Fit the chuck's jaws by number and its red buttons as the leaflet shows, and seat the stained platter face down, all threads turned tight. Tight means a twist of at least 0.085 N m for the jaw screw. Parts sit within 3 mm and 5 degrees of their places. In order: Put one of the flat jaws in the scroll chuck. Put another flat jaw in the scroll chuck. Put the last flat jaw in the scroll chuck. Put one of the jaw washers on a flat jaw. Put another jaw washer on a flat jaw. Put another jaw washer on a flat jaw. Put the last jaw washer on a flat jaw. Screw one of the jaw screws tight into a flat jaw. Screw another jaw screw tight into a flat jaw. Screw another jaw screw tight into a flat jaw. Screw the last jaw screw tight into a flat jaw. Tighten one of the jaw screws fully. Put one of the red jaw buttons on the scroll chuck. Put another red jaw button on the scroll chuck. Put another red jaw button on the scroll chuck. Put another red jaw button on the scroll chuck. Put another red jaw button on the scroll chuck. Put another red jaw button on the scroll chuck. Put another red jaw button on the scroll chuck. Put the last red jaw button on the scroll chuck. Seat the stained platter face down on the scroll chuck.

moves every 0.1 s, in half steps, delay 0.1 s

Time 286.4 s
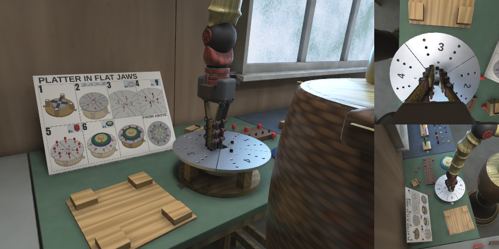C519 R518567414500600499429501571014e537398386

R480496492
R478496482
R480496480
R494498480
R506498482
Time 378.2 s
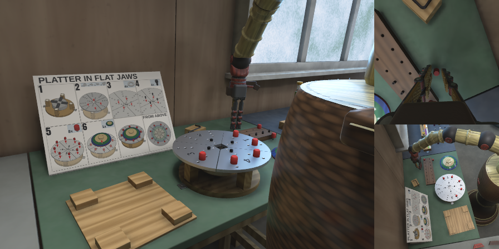C519 R554586518500600500490500599028e564453434

hold
hold
hold
hold
R500476496500500500497
R498454494500498500500
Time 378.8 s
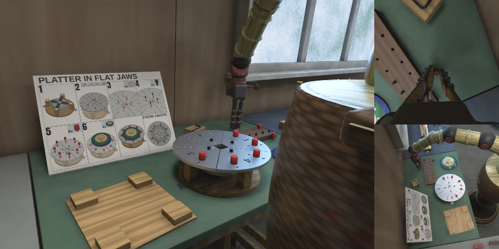C519 R554586518500600500490500599017e564453434

R494422488500496500500
R488408474500492500500
R482398464500488500500
R477404452498488500500
R469426438498486500500
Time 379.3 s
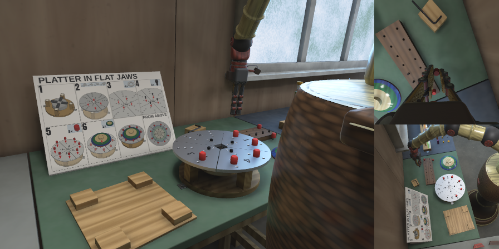C519 R552567513500600501484499599016e563435430

R459452422498486500500
R451478403498486500500
R447488397498488500500
R445496391498488500500
R447496393498486500500
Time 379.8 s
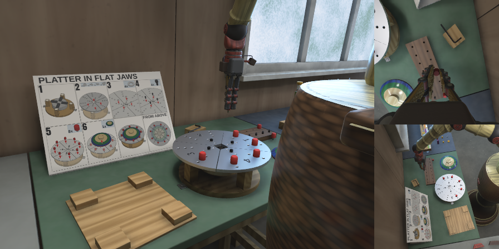C519 R541559492500600501473499596016e557415420

R447496391498486500500e460464470
R445496393498486500500
R445496393498488500500
R447500393498486500500
R447496395498486500500
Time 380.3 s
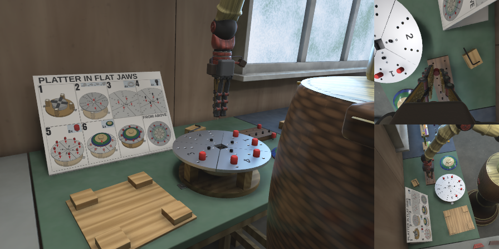C519 R527559466500600500462500592016e548404410

R447496395498486500500
R449496393498488500500
R449496393498488502500
R449496395498486502500
R449498395498486500500
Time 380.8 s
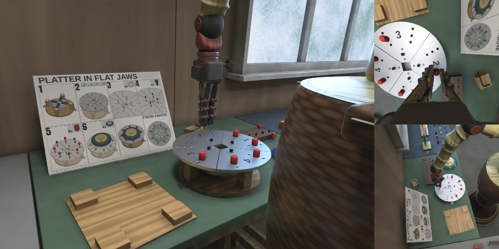C519 R513558440500600500451500587016e538397398

R451498397498486500500
R453498404498488502500
R461498418498490502500
R469500436498492502500
R482508462
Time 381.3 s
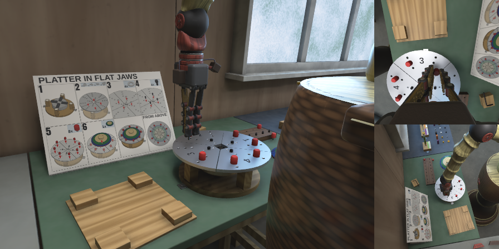C519 R501559417501600500442501582016e527393386

R494516486
R502514498
hold
hold
Re490500506
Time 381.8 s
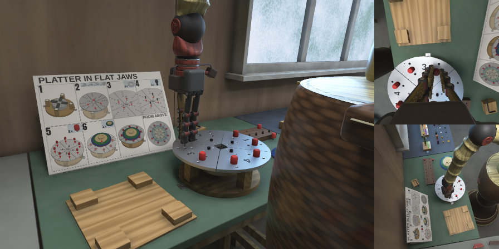C519 R499562414500600499441501581016e524395385

hold
hold
hold
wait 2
R506496500
R508498500
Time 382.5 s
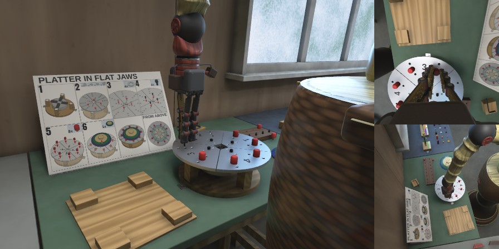C519 R499562414500600499441501581016e524395385

R506498500
hold
hold
hold
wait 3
R502504500
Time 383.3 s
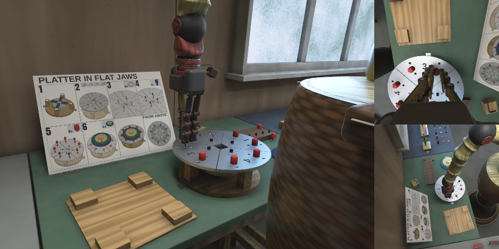C519 R499562414500600499441501581016e524395385

R502512500
R502518498
R502518498
R502512498
hold
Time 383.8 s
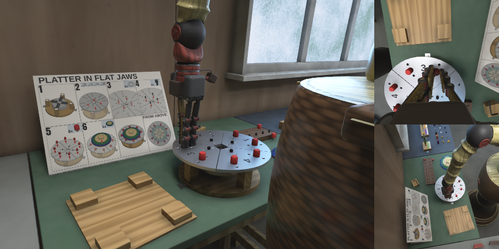C519 R499566414500600499441501581016e523397387

hold
hold
hold
R502498498500500500512
hold
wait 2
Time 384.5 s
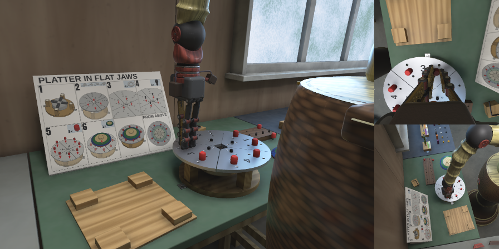C519 R499566414500600499441501581018e522398387

hold
hold
hold
hold
R504476502
R510458510500502500500
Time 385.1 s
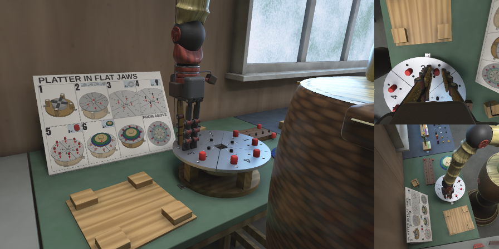C519 R499566414500600499441501581029e522398387

R532458536500508500500
R557478563500514500500
R575492585500516500500
R579498595500516500500
R579498597500516500500
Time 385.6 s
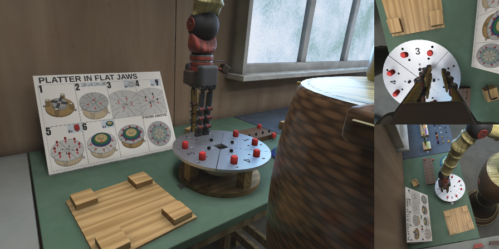C519 R510560427500600499449501586029e532394391

R579498595500518498500
R579496593502518498500
R579498593502518498500
R579498593502516500500
R579498597502516500500
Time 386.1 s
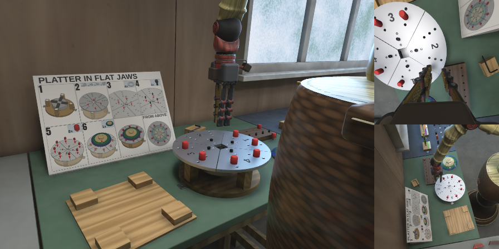C519 R530560451500600499462501593029e546398403

R579496597502518498500
R579498595502518498500
R579498595502518498500
R579498593502516498500
R577496593502516498500
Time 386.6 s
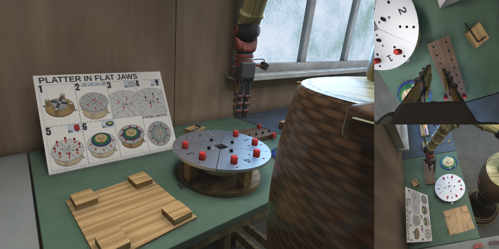C519 R550560475500600499477501597029e560405413

R577496593502518500500
R577496593502518500500
R577498593502518498500
R573500591502516498500
R569508587502516498500
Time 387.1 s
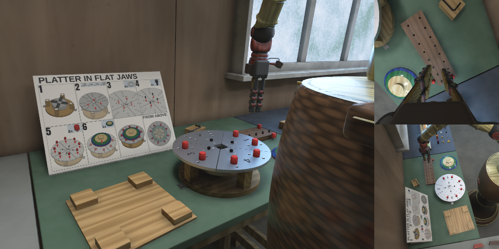C519 R569560499500600499491501600029e572416422

R557532573502516500500
R545558552502516500500
R530574532502514498500
R518570522504512498500
R506554510
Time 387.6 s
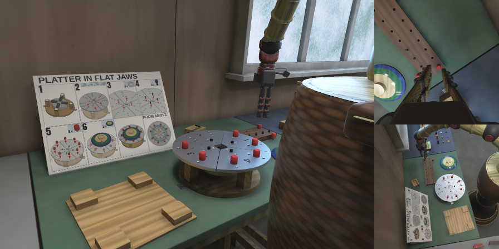C519 R582572514500600498504502600029e580436431

R502536500
R498516496
hold
hold
hold
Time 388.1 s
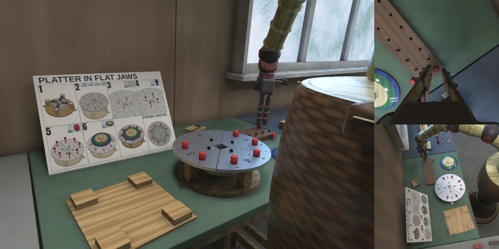C519 R583579515500600500506500600029e580444432

hold
hold
R496496496
R494494494
hold
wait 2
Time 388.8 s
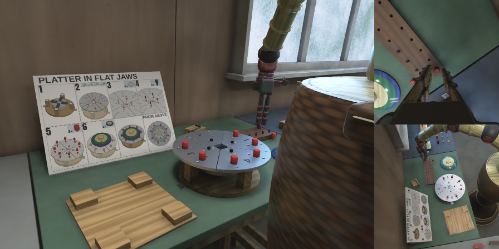C519 R582579515500600500506500600029e580444432

R500496498
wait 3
R500508498500502500500
R500518498
R502524498
R500516498
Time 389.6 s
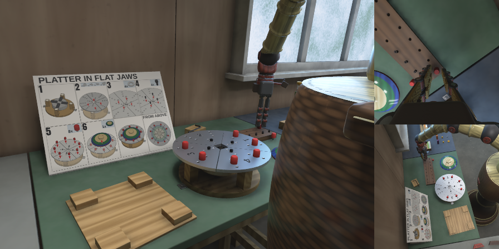C519 R582582515500600499507501600029e580446433

R500506498
hold
hold
R500496496502500500486
hold
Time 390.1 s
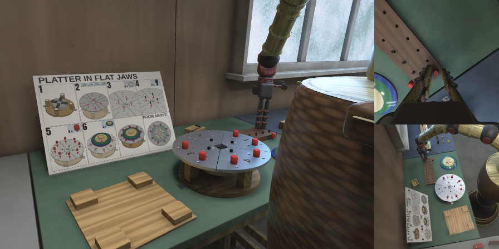C519 R582584515500600500507500600029e580448433

hold
hold
hold
hold
hold
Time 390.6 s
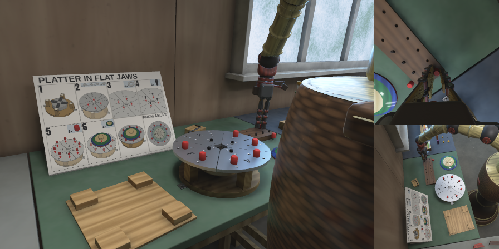C519 R582584515500600500507500600017e580448433

hold
R498476496500500500497
R496452494500500500497
R490420488500496500500
R480404478500490500500
R468400466500486500500
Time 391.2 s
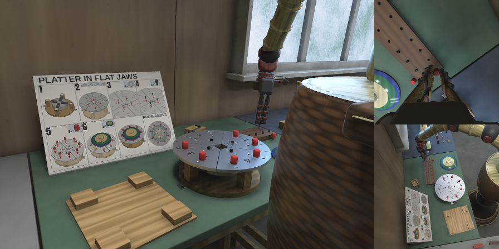C519 R582577515500600500507500600017e580441432

R458410454498486500500
R443438437498486500500
R431464427498486500500
R419488413498484500500
R417492413498484500500
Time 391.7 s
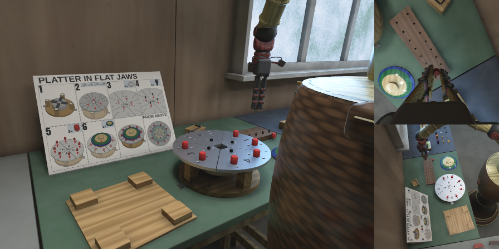C519 R570559502500600500495500600017e573419424

R415494409498486500500
R415496407498486500500
R415496407498486500500
R417496409498486500500
R417496409498486502500
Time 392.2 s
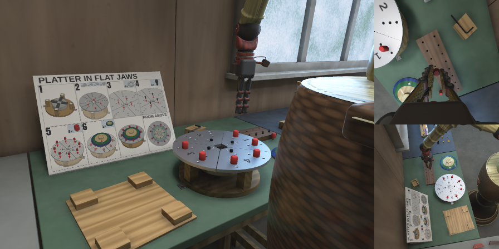C519 R549559481500600500482500598017e560408415

R417496409498484502500
R417498409500484502500
R415496411500486500500
R417496407498486500500
R417496409498486502500
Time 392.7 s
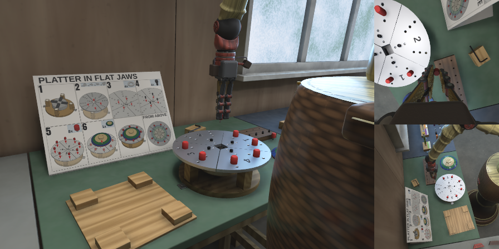C519 R528559459500600500470500595017e547401405

R419498411498486502500
R423498415498486502500
R433498427498488502500
R449500441500490502500
R470508466
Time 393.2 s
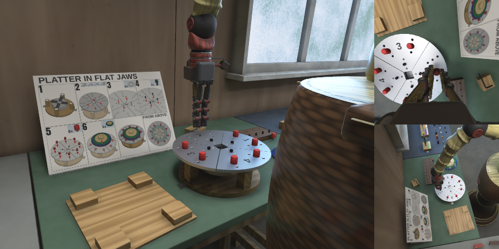C519 R507559438501600500458500591017e534397394

R488516486
R500514498
R504504500498500500500
hold
hold
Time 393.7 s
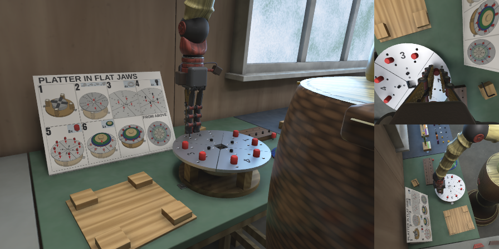C519 R503562433500600499456501590017e530399393

R502496498
hold
hold
R506498502
R506498502
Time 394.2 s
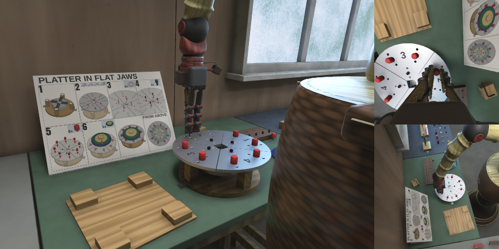C519 R503562433501600499456501590017e530399393

hold
hold
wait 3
R504504500
R504512500
R504518500
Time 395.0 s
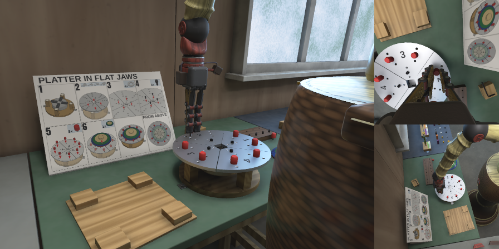C519 R503562434500600499456501590017e530399394

R502518498
R502512498
hold
hold
hold
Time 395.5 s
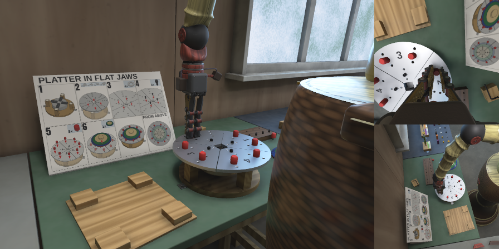C519 R503566434501600499456501590017e529403395

hold
R502496498500500502512
hold
hold
hold
hold
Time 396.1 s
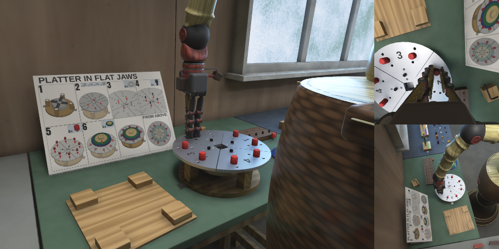C519 R503566434500600499456501590018e529402395

R504498500
hold
hold
hold
R504476500500502500500
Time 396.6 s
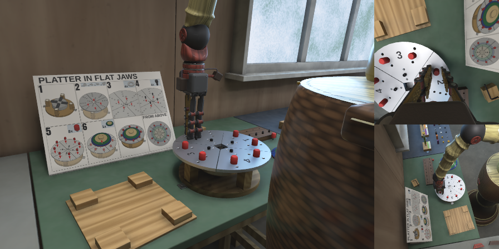C519 R504566434500600499456501590029e529403395

R512458506502508500500
R540458526502522502500
R576478543502534502500
R597492561502544504500
R603498567504546504500
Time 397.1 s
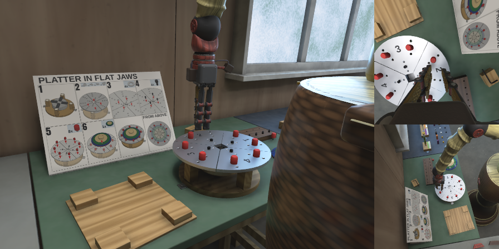C519 R513560440499600501472499596029e536398395

R605498569504548504500
R605498567504546502500
R605496567504546502500
R605498565504546502500
R605496567504548504500
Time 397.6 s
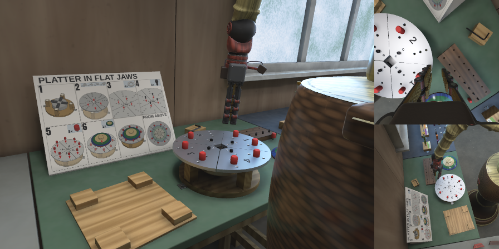C519 R539560457496600504512496599029e554399404

R603496567504548504500
R603496569504546504500
R603498567504546504500
R603498567504546504500
R603498565504546506500
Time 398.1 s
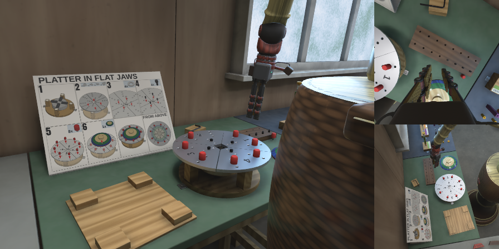C519 R565560474494599509551496586029e571403410

R599502565504546506500
R593512559504546506500
R573538549502546506500
R556564535502544506500
R536576522502538504500
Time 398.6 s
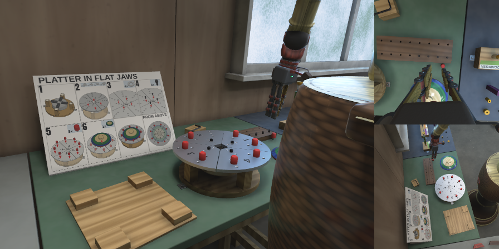C519 R588565489491599513580499559029e586411416

R522570514504530504500
R510552508504518502500
R502536502
R496514500
R496504496
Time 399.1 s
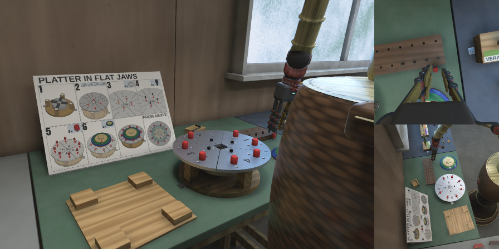C519 R593580493491598515590501544029e591425422

hold
R500496496500500500500
hold
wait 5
R498496496
R496496496
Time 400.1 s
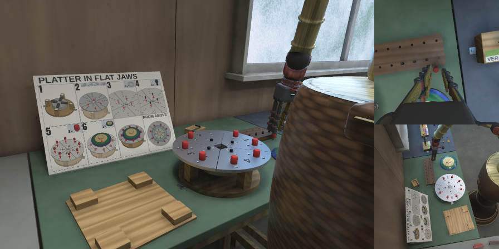C519 R593580493491598516590501544029e590425422

R496496494
hold
R498496496
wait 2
R500508498500500498500
R500518500
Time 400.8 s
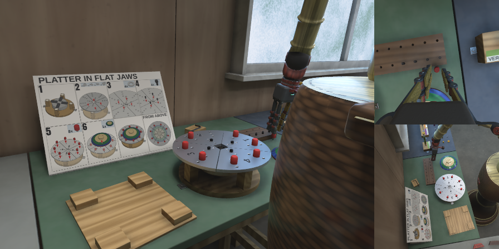C519 R592580492491598516590501544029e590425422

R498524500
R498516502
R498508498
hold
hold
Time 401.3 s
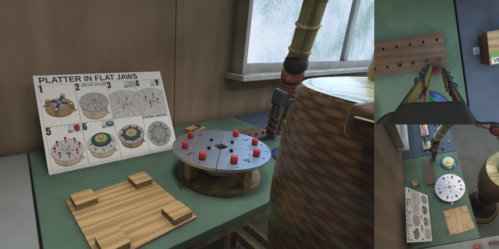C519 R592585493492599515590500544029e590429424

R500496498500500500486
R500496498
hold
hold
hold
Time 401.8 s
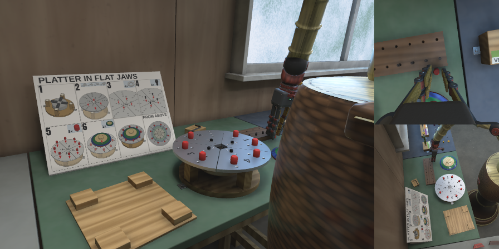C519 R592585493492599515590500544029e590430424

hold
hold
hold
R498496496500500500496
hold
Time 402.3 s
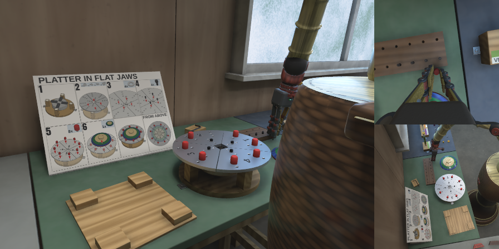C519 R592585493492599515590500544017e590430424

hold
R500496498
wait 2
R500476494
R500454490502498500500
R492422486500488498500
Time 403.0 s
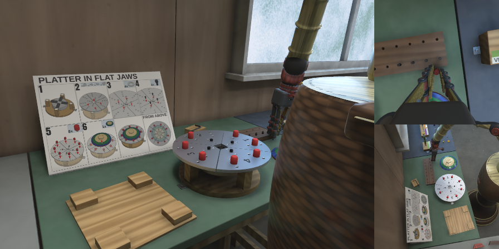C519 R592585493492599515590500544016e590429424

R480406478498478498500
R466398476498470498500
R456406468496466500500
R440430457498464500500
R425454447498462502500
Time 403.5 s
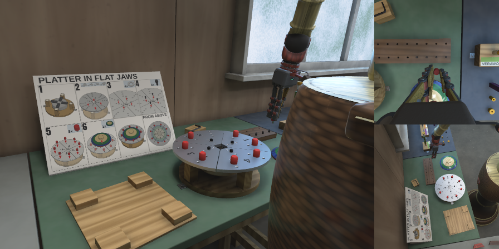C519 R586564488491599514580499560016e586411415

R409480437498462502500
R401490433498462502500
R399496429498464502500
R401496429500464502500
R401496429500464502500
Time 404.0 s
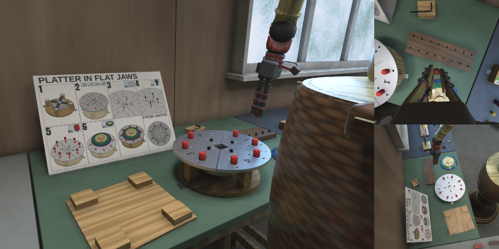C519 R565558474487599509558500582016e575402409

R401496429500462502500
R399496431500462502500
R401498429498464502500
R403496431498466504500
R409496435498466504500
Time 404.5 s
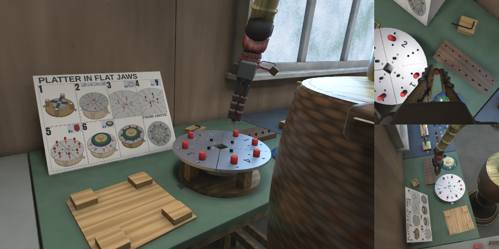C519 R540558457485599505529500596016e561398402

R423498445500470504500
R438502455500476502500
R462510474500486502500
R484514490
R498512498
